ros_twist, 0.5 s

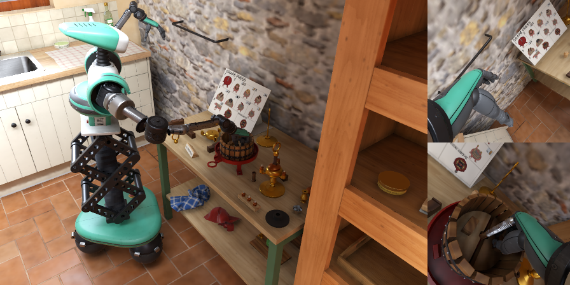R 643 -351 849, 9 -4 -100, 95 30 7, 0, tips 15 36 124, 16 57 126, 6 44 74, -10 40 66, -21 39 59. L 377 461 1192, 0 0 -100, -100 0 0, 96, tips 15 12 123, 21 -106 124, 4 -106 125, -13 -107 122, -28 -104 102. Base. Camera 40 -1794 1889, 25 80 -55, 95 -31 -1

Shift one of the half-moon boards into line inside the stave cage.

right_twist: {linear: {x: 0.002, y: -0.008, z: -0.002}, angular: {x: 0.00, y: 0.00, z: -0.01}}
right_gripper: {position: 0.000}
right_thumb: {thumb_x: 0.000, thumb_y: 0.000, thumb_z: 0.000}
right_index: {index_x: 0.000, index_y: 0.000, index_z: 0.000}
right_middle: {middle_x: 0.000, middle_y: 0.000, middle_z: 0.000}
right_ring: {ring_x: 0.000, ring_y: 0.000, ring_z: 0.000}
right_little: {little_x: 0.000, little_y: 0.000, little_z: 0.000}
left_twist: {linear: {x: 0.000, y: 0.000, z: 0.000}, angular: {x: 0.00, y: 0.00, z: 0.00}}
left_gripper: {position: 0.096}
left_thumb: {thumb_x: 0.000, thumb_y: 0.000, thumb_z: 0.000}
left_index: {index_x: 0.000, index_y: 0.000, index_z: 0.000}
left_middle: {middle_x: 0.000, middle_y: 0.000, middle_z: 0.000}
left_ring: {ring_x: 0.000, ring_y: 0.000, ring_z: 0.000}
left_little: {little_x: 0.000, little_y: 0.000, little_z: 0.000}
cmd_vel: {linear: {x: 0.000, y: 0.000}, angular: {z: 0.000}}
